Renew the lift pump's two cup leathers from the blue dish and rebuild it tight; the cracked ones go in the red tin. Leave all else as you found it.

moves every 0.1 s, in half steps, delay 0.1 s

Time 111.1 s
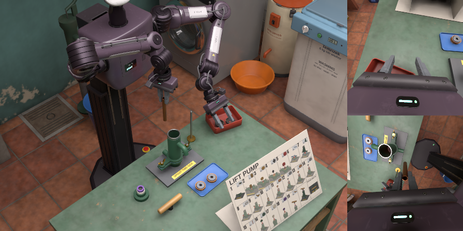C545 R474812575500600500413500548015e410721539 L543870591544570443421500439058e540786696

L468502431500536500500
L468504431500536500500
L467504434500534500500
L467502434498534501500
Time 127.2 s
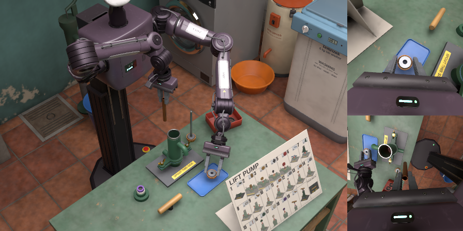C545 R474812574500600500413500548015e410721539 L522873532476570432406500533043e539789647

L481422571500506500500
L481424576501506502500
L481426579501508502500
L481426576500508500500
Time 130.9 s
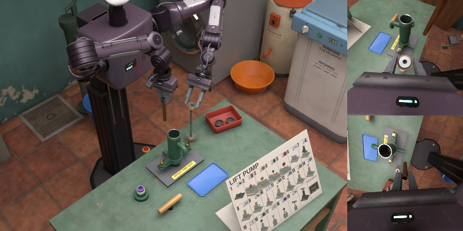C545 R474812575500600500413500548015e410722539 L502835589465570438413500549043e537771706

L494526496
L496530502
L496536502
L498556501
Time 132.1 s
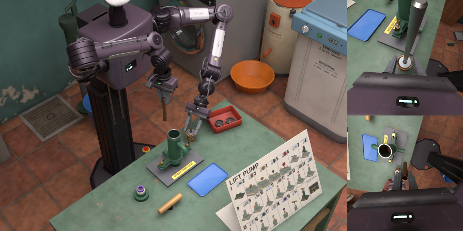C545 R474812575500600500413500548015e410722539 L501877588465569437413500549043e541785692

L498510501500500500514
hold
L498500501
L498500501
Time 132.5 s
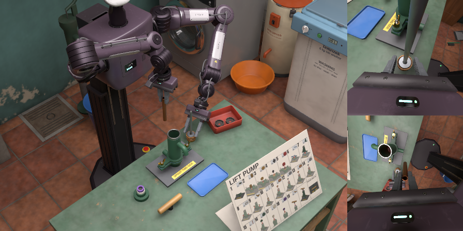C545 R474812575500600500413500548015e410722539 L502878588464569437413500549057e541786692

hold
hold
R517498512500494500500 L508488521
R544496525500488500500 L519478540
R566494539499482498500 L528474549
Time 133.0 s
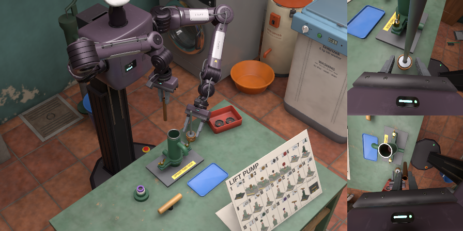C545 R477812576500600500411500546015e415721541 L503877591465569437413500549057e540784697

R580494545499478498500 L533472544499498498500
R582494545500478500500 L531474527500490500500
R573496540502480499500 L533474508500482500500
R552496528501484497500 L540470496502476499500
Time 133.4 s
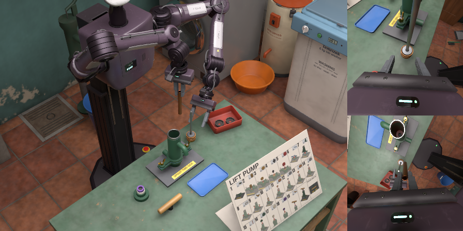C545 R495811586499600500405499531015e431721553 L511871599468569435410500544057e536781708

R530496516501490497500 L550462489502470499500
R515496508 L556458486499466498500
R506498504500498500500 L559458489499464498500
R501498502 L561458488500464500500
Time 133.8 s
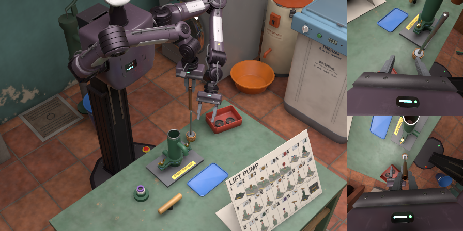C545 R502810590500600500403500525015e435721557 L523863597485570430402501522057e533779713

L559458489500464500500
R497498499 L558458492500466500500
L559456489500466500500
L557458490502464499500
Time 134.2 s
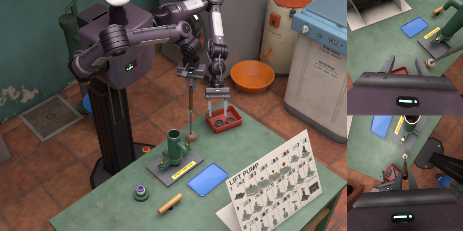C545 R503810590500600500403500524015e435721557 L537854594504569428400500495057e531778715

L558460492502464499500e511486486
L558458492499466498500
L558458492499466498500
L555460493502466499500
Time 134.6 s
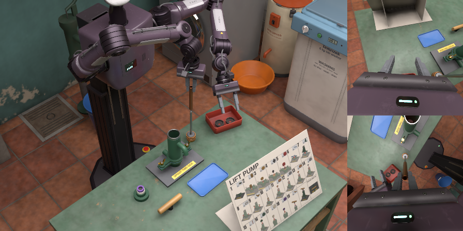C545 R503810590500600500403500524015e435721557 L550845593523570432405500468057e533775712

L548462494502470499500
L536472496500478500500
L523482498500486500500
L513488498500492500500
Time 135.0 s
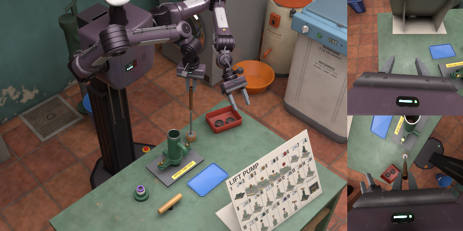C545 R503810590500600500403500524015e435721557 L560838591536570438414500450057e535773708

L504492500500494500500
hold
hold
hold
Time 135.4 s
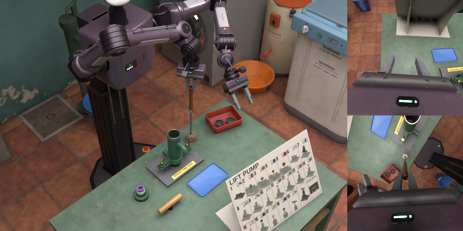C545 R503810590500600500403500524015e435721557 L562837591538570440415500447057e536773708

L497498499
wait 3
R496502502
R496508502
R496510502
R496510502
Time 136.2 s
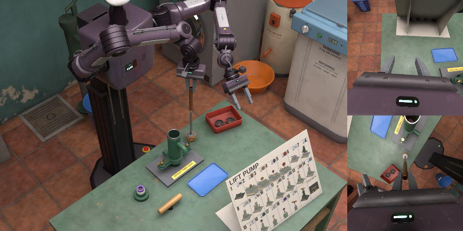C545 R503812590500600500403500524015e436722556 L562837591538570440415500447057e536773708

R496510502
R496510502
R497508499
R497508499
